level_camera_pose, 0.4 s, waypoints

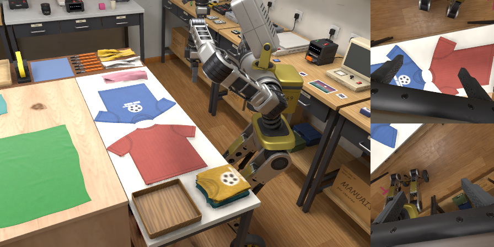R 104 564 1622, 0 100 0, -5 0 100, 110. L 70 639 1269, 0 100 0, 5 0 -100, 110. Base. Camera 1767, 3 58 81, 100 -5 0
R526641655500600500495500600110 L518660567500600500505500400110 B500500500

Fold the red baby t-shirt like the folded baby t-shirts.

B508500529
